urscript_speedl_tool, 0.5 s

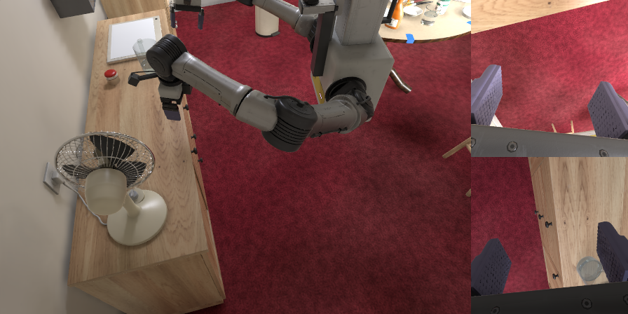R -230 581 1099, -17 92 -36, -92 -28 -26, 94. L -208 566 645, -10 98 17, 15 -16 98, 94. Camera 1301, -6 79 61, 100 7 0

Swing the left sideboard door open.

speedl(in_tool([0.000, 0.000, 0.000, 0.00, 0.00, 0.00]), a=5) # right
rq_move(0) # right
speedl(in_tool([0.034, 0.147, 0.156, -0.60, 0.12, 0.27]), a=5) # left
rq_move(76) # left
